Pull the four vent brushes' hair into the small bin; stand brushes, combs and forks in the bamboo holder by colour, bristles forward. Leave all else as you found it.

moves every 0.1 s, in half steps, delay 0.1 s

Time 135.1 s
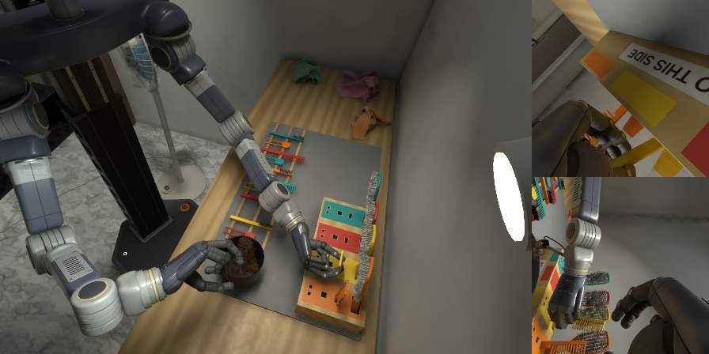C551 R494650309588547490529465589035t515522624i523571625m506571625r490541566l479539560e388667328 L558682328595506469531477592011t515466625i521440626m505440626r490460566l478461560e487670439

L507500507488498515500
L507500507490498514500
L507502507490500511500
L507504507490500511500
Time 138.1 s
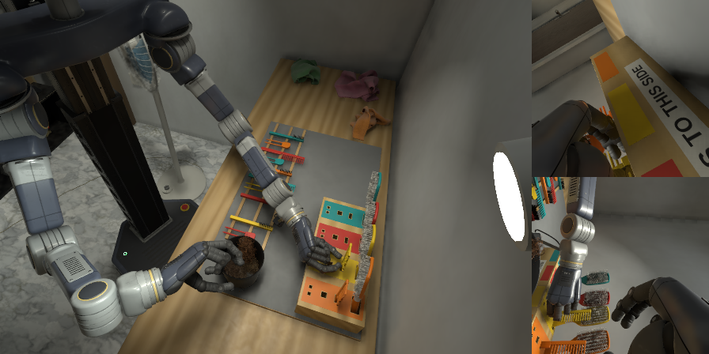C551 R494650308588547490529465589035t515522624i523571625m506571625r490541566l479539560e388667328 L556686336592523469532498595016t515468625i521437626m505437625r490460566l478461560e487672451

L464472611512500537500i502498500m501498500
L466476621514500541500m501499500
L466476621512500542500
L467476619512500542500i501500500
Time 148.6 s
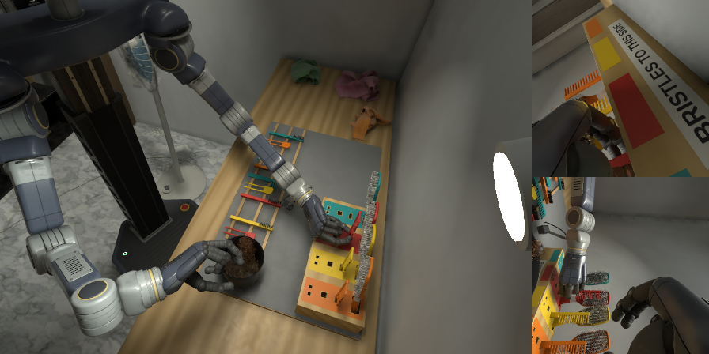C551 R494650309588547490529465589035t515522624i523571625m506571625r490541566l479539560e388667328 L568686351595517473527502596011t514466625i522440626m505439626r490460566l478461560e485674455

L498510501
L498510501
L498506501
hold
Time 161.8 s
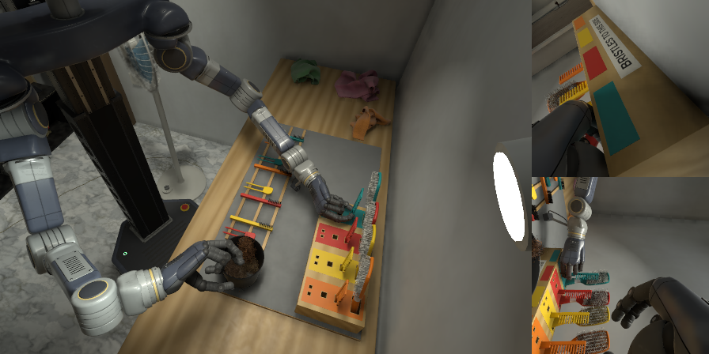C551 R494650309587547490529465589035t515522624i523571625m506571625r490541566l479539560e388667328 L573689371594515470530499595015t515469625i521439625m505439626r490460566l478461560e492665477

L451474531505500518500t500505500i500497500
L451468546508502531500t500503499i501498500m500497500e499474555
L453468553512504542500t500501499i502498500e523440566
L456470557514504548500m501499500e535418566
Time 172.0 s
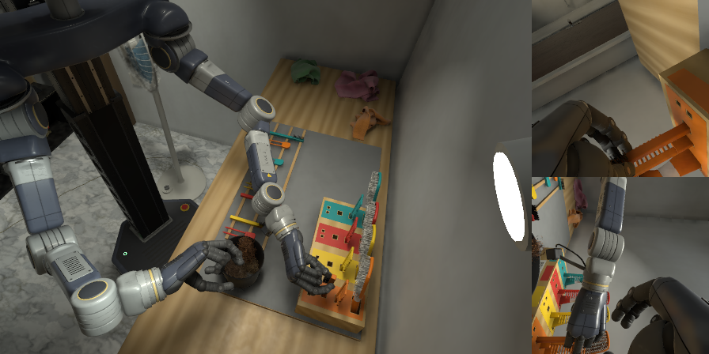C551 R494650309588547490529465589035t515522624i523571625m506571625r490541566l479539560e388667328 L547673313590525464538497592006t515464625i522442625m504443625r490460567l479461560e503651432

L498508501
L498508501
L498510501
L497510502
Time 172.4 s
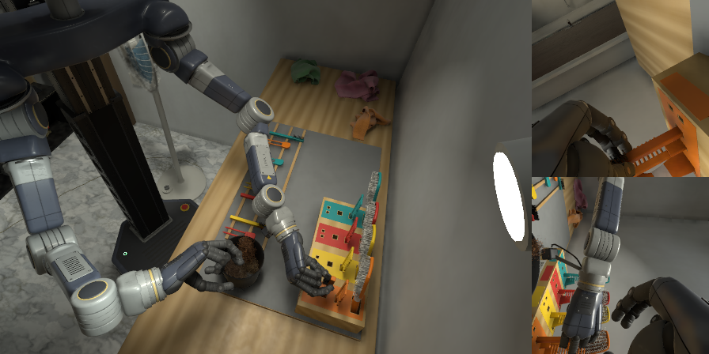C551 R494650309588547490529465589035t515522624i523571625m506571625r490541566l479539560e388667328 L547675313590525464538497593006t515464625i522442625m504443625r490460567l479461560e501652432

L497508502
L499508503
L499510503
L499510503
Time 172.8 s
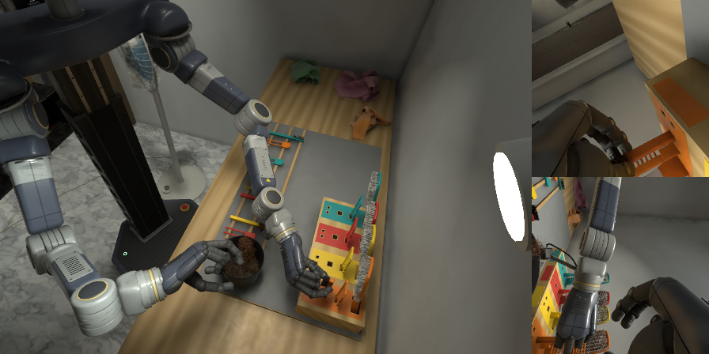C551 R494650309588547490529465589035t515522624i523571625m506571625r490541566l479539560e388667328 L547677313590525464538497592006t515464625i522442625m504443625r490460567l479461560e500654432

L499510503
L499508503
hold
hold
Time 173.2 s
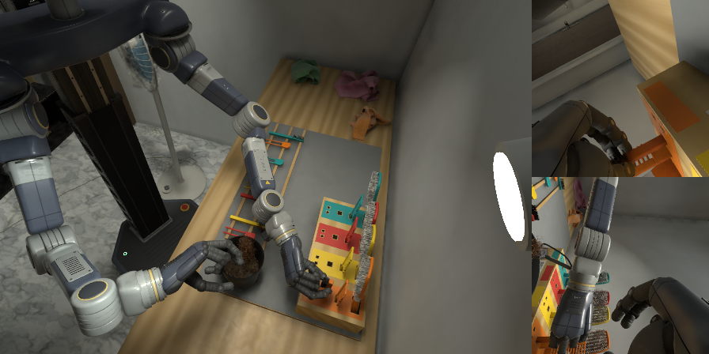C551 R494650309588547490529465589035t515522624i523571625m506571625r490541566l479539560e388667328 L547680313590525464538497592006t515464625i522442625m504443625r490460567l479461560e499656432

hold
hold
hold
L497498502
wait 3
L498500501t499499499i499501500m500500501
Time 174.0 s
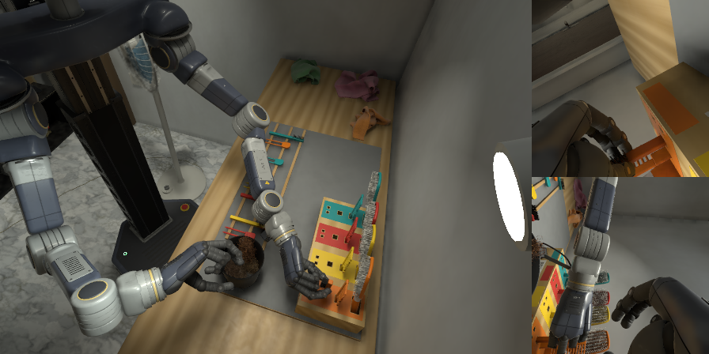C551 R494650309588547490529465589035t515522624i523571625m506571625r490541566l479539560e388667328 L547680313590525464538497592006t515464625i522442625m504443625r490460567l479461560e499656432

Lt501500500i500501500m500501500
L492494505t500501500i500499500m500499500
L484486508t500502500i500497500m500497499
L475472513501500502500t500503500i500496500m500496500
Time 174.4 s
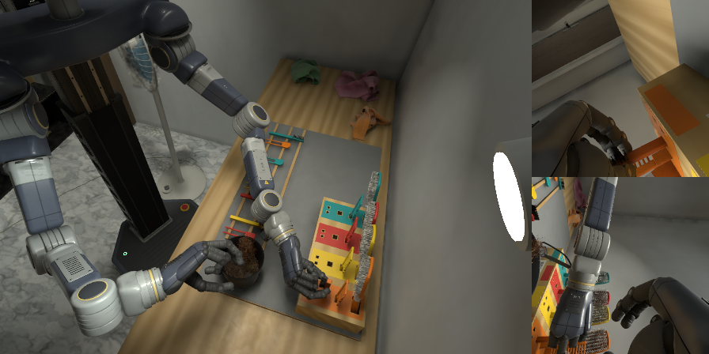C551 R494650308588547490529465589035t515522624i523571625m506571625r490541566l479539560e388667328 L545679313590525464538497592011t515466625i522440625m504441625r490460567l479461560e499656432

L467460523503500508500t500507499i500494500m500494500
L464466540508498523500t500505499i501497500m501497500
L464480556513498539500t500502499
L465488565517498546500i501500500m502500500e547428541
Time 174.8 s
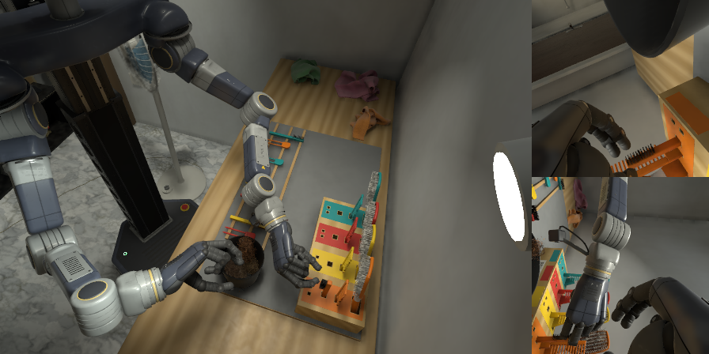C551 R493650309588547490529465589035t515522624i523571625m506571625r490541566l479539560e388667328 L538673321584542466538498593021t515472624i522436625m505436625r490460567l479461560e507647440

L464488566517498546500i501500500e539430539
L464488563516498547500r500500499
L466492562516496547500
L468498561517496546500
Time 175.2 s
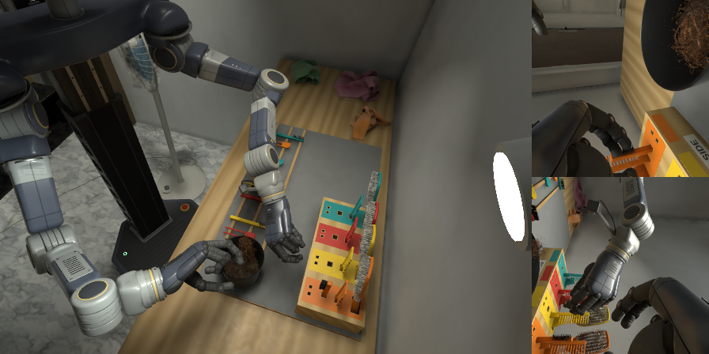C551 R494650309588547490529465589035t515522624i523571625m506571625r490541566l479539560e388667328 L529672336565572475537500593020t515471624i523436625m506436625r490460566l479461560e514635450

L470502557516498547500
L471508554514498548500
L472514553516498547500
L476522551516498547500e498508523
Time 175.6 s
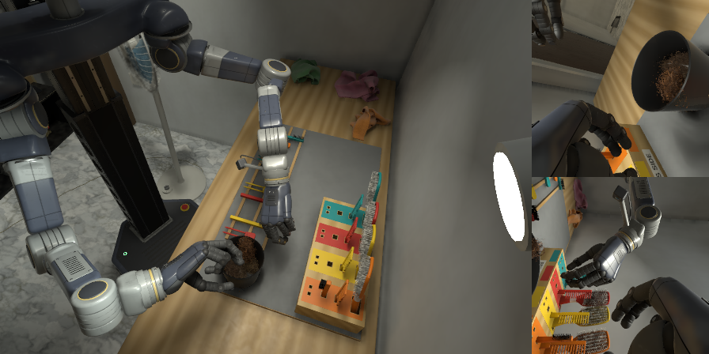C551 R494650309588547490529465589035t515522624i523571625m506571625r490541566l479539560e388667328 L521675348536592485535501593020t515471624i523436625m506436625r490460566l479461560e515633457

L477526550513496546500
L476526551515498545500
L473526551516498547500
L475528549516498547500
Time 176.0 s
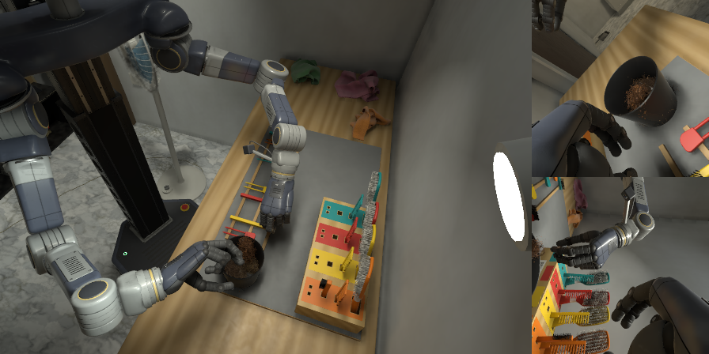C551 R494650309588547490529465589035t515522624i523571625m506571625r490541566l479539560e388667328 L515682360501600496533503594020t515471624i523436625m506436625r490460566l479461560e513638462

L475534547514498544500
L482548535509498530500e487530506
L490560521506498517500e488526500
L494540509503500508500
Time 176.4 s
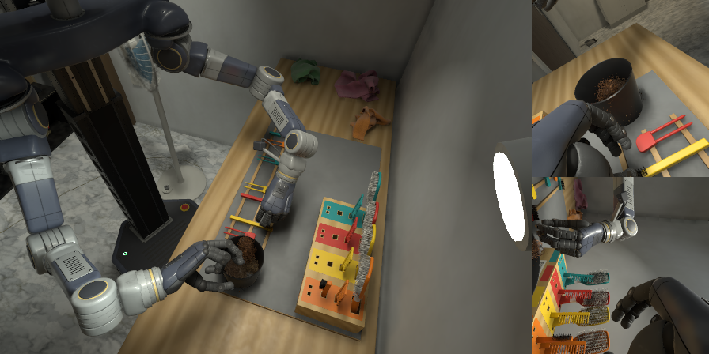C551 R494650309588547490529465589035t515522624i523571625m506571625r490541566l479539560e388667328 L510692368477597504531504595020t515471624i523436625m506436625r490460566l479461560e510645464

L497512502
hold
hold
hold
L498516501
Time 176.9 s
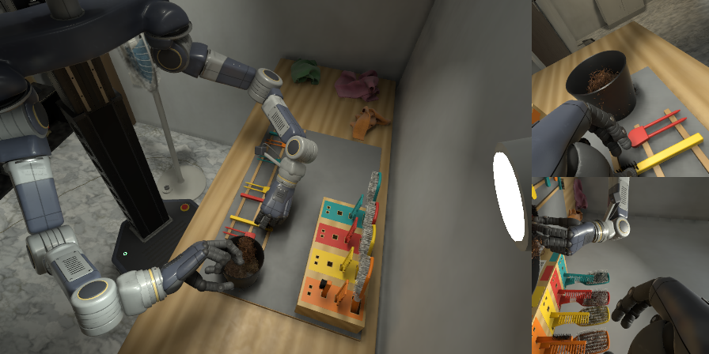C551 R494650309588547490529465589035t515522624i523571625m506571625r490541566l479539560e388667328 L510694368476597504531504595020t515471624i523436625m506436625r490460566l479461560e509646464

L498534501t500495499i500502499m500502499r500500499l500500499
L496536500t499500500i501500500m500499500r499500500l499500500
L497530499503498501500t500497500i500502500m500501500r500500499l500500499
L498526501t500502501i500499501m500499501r500500501l500500501
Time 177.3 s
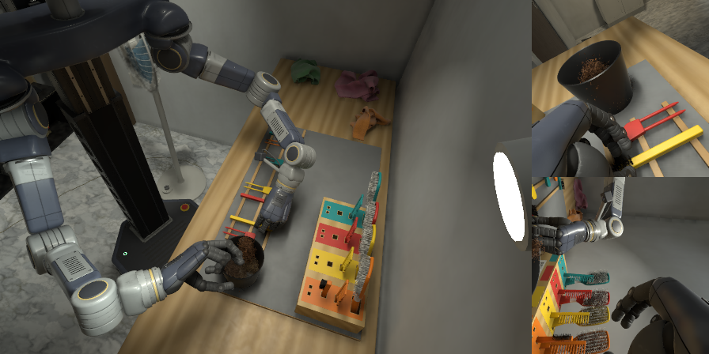C551 R494650309588547490529465589035t515522624i523571625m506571625r490541566l479539560e388667328 L510701368476597505531503595018t515469624i524437625m506436625r490460565l478461559e508649462

L498524501500500500500
L498514501i500499500
hold
hold
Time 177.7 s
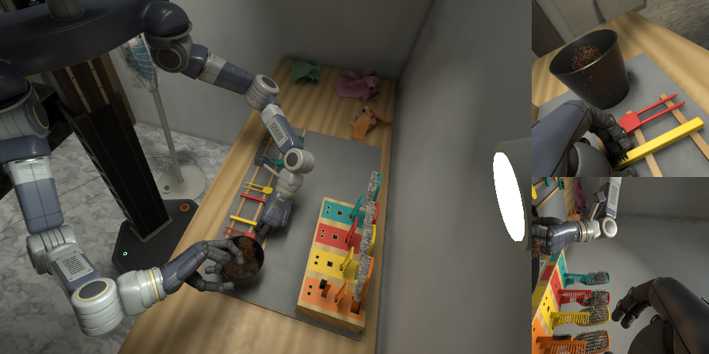C551 R494650309588547490529465589035t515522624i523571625m506571625r490541566l479539560e388667328 L510705368476597505531503595019t515470625i524436625m506436625r490460566l478461560e507651462

Lt500492500i497507500m498507500
hold
hold
Lt501496500m499502500
Lt501493498i500504499m499503499
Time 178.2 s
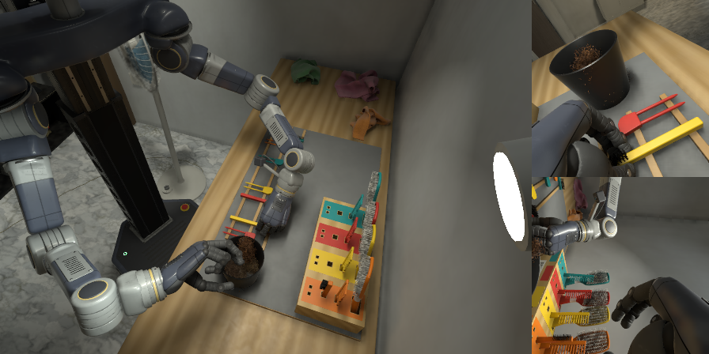C551 R494650309588547490529465589035t515522624i523571625m506571625r490541566l479539560e388667328 L510705368476597505531503595009t515465625i521442626m504442626r490460566l478461560e507651462

Lt501491497i500505498m499504498
Lt501489496i500506498m499505498
Lt501487496i500507498m500506498
Lt501486495i500508497m501506497
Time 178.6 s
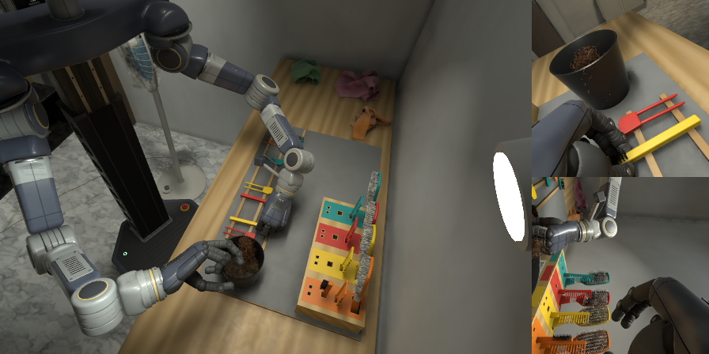C551 R494650309588547490529465589035t515522624i523571625m506571625r490541566l479539560e388667328 L510705368476597505531503595007t515464625i521442626m503443626r490460566l478461560e507651462

Lt500485495i500510497m502506497
hold
hold
hold
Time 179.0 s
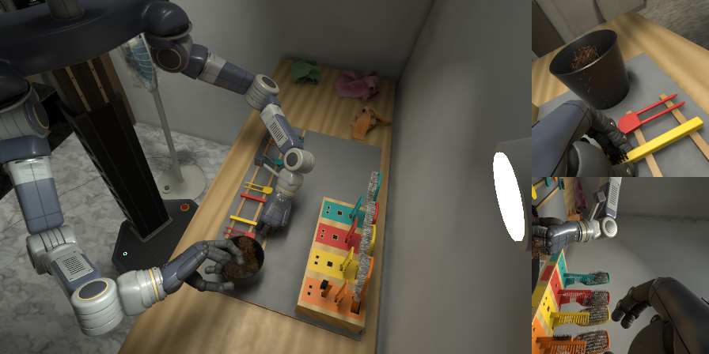C551 R494650309588547490529465589035t515522624i523571625m506571625r490541566l479539560e388667328 L510705368476597505531503595006t515464625i522443626m504443625r490460566l478461560e507651462

hold
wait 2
L496476500496500490500
L497452499494502480500e514472517
L504438495493502471500
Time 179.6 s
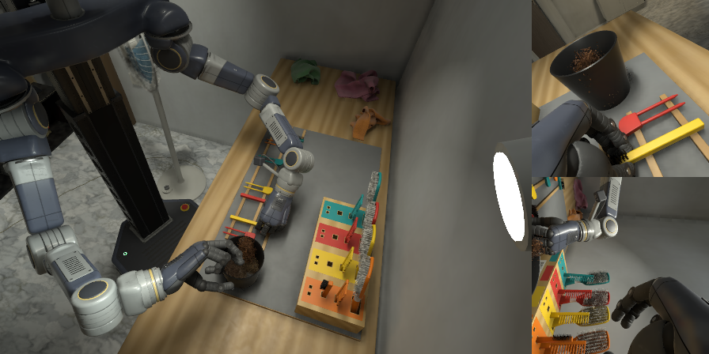C551 R494650309588547490529465589035t515522624i523571625m506571625r490541566l479539560e388667328 L509701368480598503531503595006t515464625i522443626m504443625r490460566l478461560e508648464

L510432489494502464500
L518436479490504459500
L525440472488504455500
L527444471490504454500e520452490
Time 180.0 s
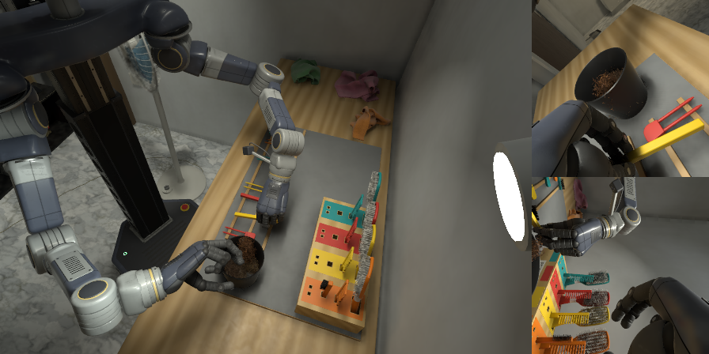C551 R494650309588547490529465589035t515522624i523571625m506571625r490541566l479539560e388667328 L514687364509600497534500594006t515464625i522443626m504443625r490460566l478461560e512639466

L527444471489504453500
L527444471489504453500
L528446470490504454500
L528448470490504454500
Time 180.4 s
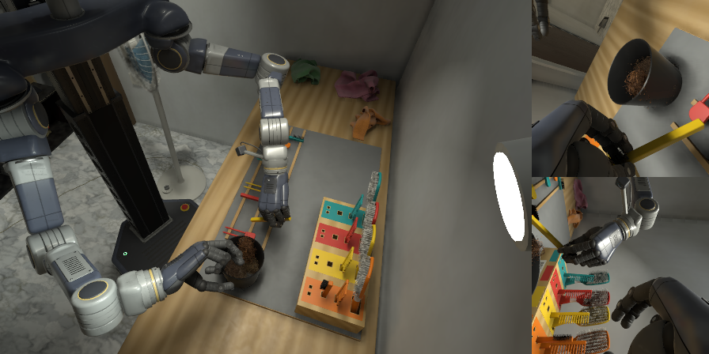C551 R494650309588547490529465589035t515522624i523571625m506571625r490541566l479539560e388667328 L522675357544589488536495593006t515464625i522443626m504443625r490460566l478461560e515630463

L530452469487504454500
L532462468487504454500
L535472466489504453500
L538482464489504453500
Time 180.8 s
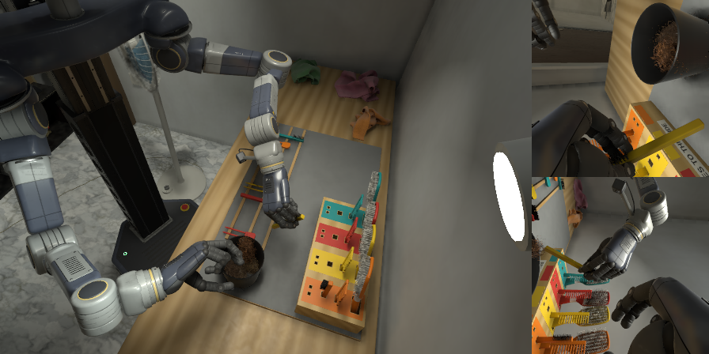C551 R494650309588547490529465589035t515522624i523571625m506571625r490541566l479539560e388667328 L531664349571567480536490593006t515464625i522443626m504443625r490460566l478461560e516629459

L539490461489504453500e494524473
L541496460489504453500
L542500459487504454500
L544504458487504454500
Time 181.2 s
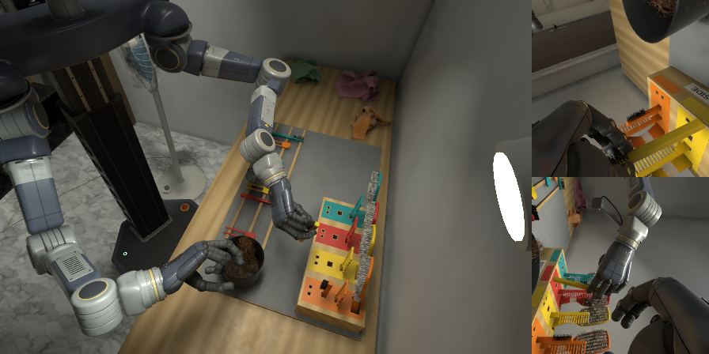C551 R494650309588547490529465589035t515522624i523571625m506571625r490541566l479539560e388667328 L541662339589536473534485593006t515464625i522443626m504443625r490460566l478461560e513637453

L545510462488504455500
L536524475494502468500
L524534489496500483500
L512522497
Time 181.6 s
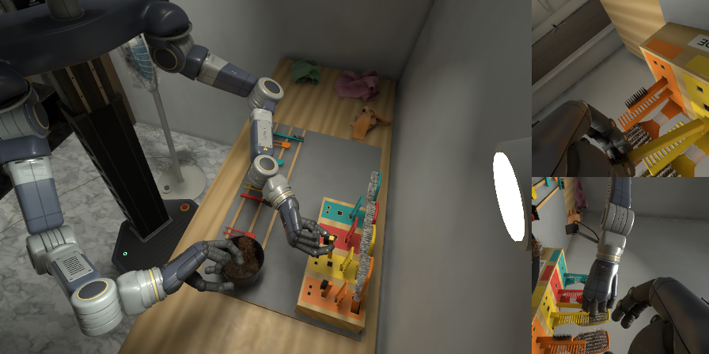C551 R494650309588547490529465589035t515522624i523571625m506571625r490541566l479539560e388667328 L550665332595509470531482593006t515464625i522443626m504443625r490460566l478461560e508649449

hold
hold
hold
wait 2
L496500500501502502500
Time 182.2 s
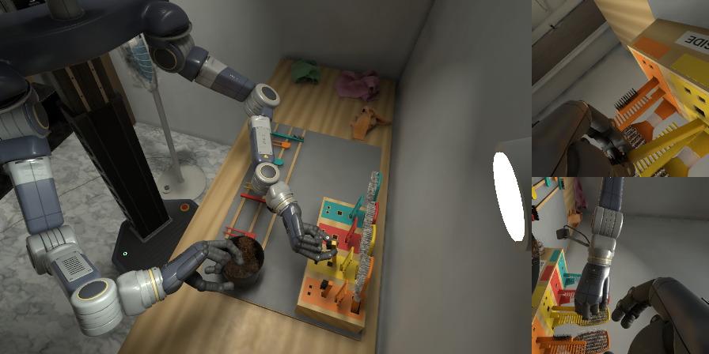C551 R494650309588547490529465589035t515522624i523571625m506571625r490541566l479539560e388667328 L551667331595507470531483593006t515464625i522443626m504443625r490460566l478461560e507651448

L492502498
L490502499501502502500
L489504498
L491504496
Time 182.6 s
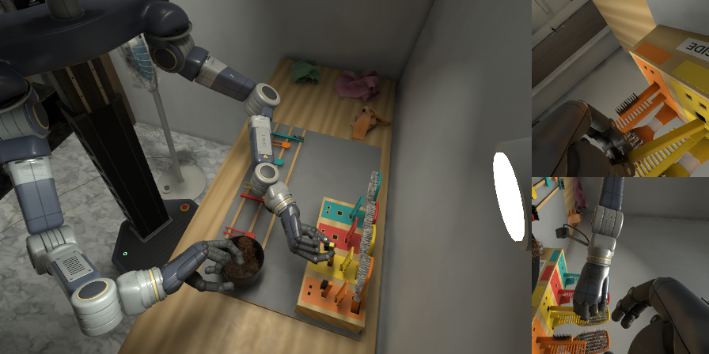C551 R494650309588547490529465589035t515522624i523571625m506571625r490541566l479539560e388667328 L549668331594509468533482593006t515464625i522443626m504443625r490460566l478461560e507650448

L491504496
L493504500
L499502503496498505500
L505498504495498510500
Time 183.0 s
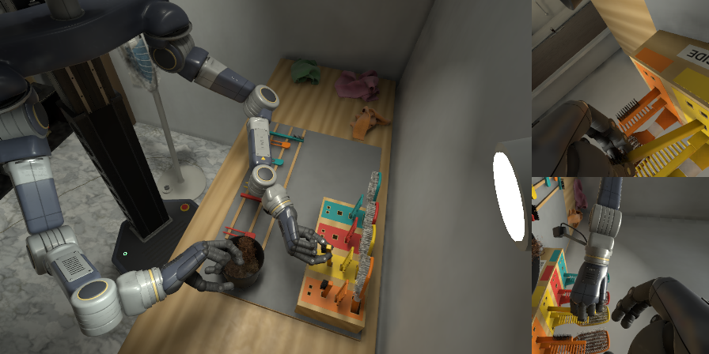C551 R494650309588547490529465589035t515522624i523571625m506571625r490541566l479539560e388667328 L548669330594510469532484593006t515464625i522443626m504443625r490460566l478461560e506652448

L509498506495500510500
L509498506495500510500
L507500507495498510500e504494502
L507500507495498508500e504494502
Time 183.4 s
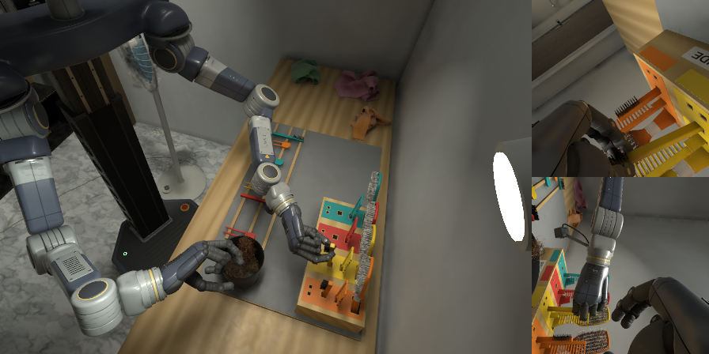C551 R494650309588547490529465589035t515522624i523571625m506571625r490541566l479539560e388667328 L550669331594517469533490594006t515464625i522443626m504443625r490460566l478461560e507651449

L509502506495500508500
L509502506495500508500
L507502507495500508500
L507502507496500509500
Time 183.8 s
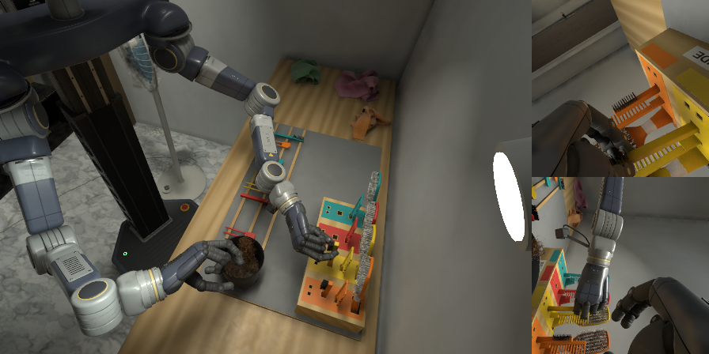C551 R494650309588547490529465589035t515522624i523571625m506571625r490541566l479539560e388667328 L552670332593521469533495594006t515464625i522443626m504443625r490460566l478461560e507651450

L509502506496500509500
L508504505495500508500
L505506504
L499508503498500501500
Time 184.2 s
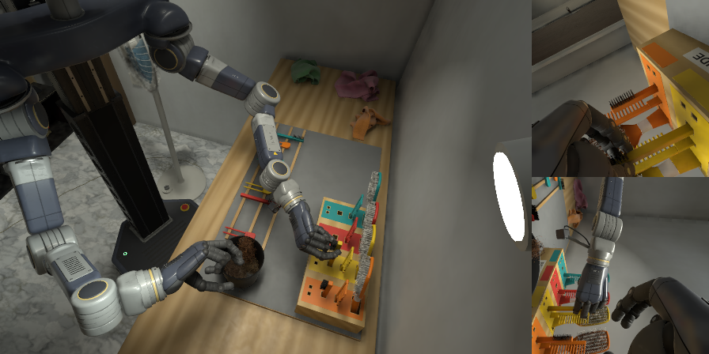C551 R494650309588547490529465589035t515522624i523571625m506571625r490541566l479539560e388667328 L554672333591526468533500594006t515464625i522443626m504443625r490460566l478461560e507651451

L497508502
L498508501
L498510501
L498510501
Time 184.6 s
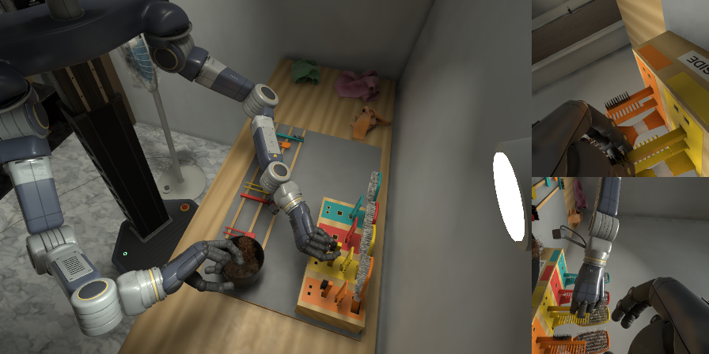C551 R494650309588547490529465589035t515522624i523571625m506571625r490541566l479539560e388667328 L554674333591526468533500594006t515464625i522443626m504443625r490460566l478461560e506653451

L498510501
L498510501
L499508503
L499508503
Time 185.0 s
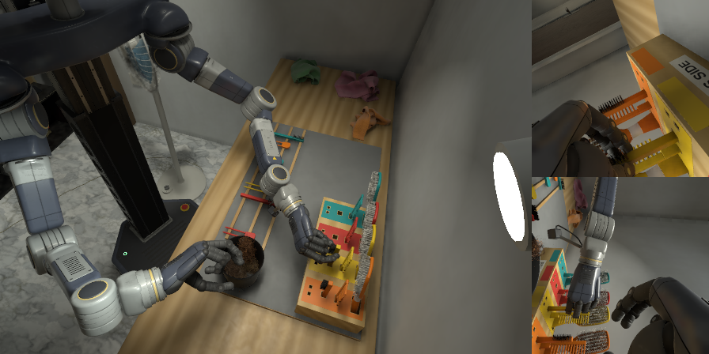C551 R494650309588547490529465589035t515522624i523571625m506571625r490541566l479539560e388667328 L554676333591526468533500594006t515464625i522443626m504443625r490460566l478461560e504655451

L499510503
L497510502
L497510502
L498508501
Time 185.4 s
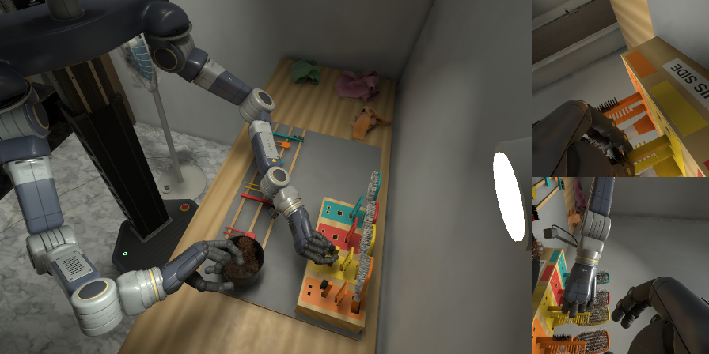C551 R494650309588547490529465589035t515522624i523571625m506571625r490541566l479539560e388667328 L554679333591526468533500594006t515464625i522443626m504443625r490460566l478461560e503657450

hold
hold
L498500501t498498500i499500500m499500500
L497502502t499499500m500501500
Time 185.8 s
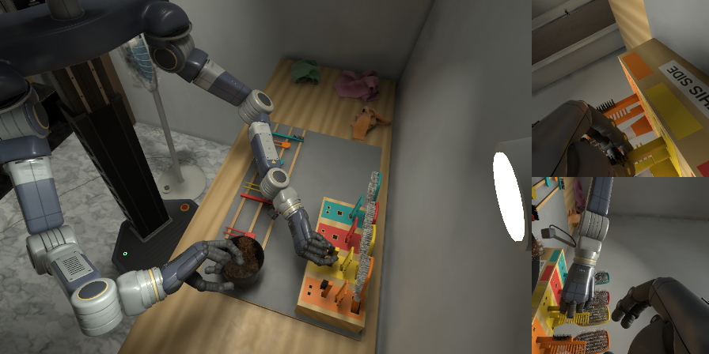C551 R494650309588547490529465589035t515522624i523571625m506571625r490541566l479539560e388667328 L554680333591526468533500594007t515465625i522443626m504442625r490460566l478461560e502658450

L490496504t500499500i501500500m501500500
L484486508t501501500i501499500m500499500
L475470513500500504500t501502499i500497499m500497499
L466460522504500510500t500503499i499496499m499496499
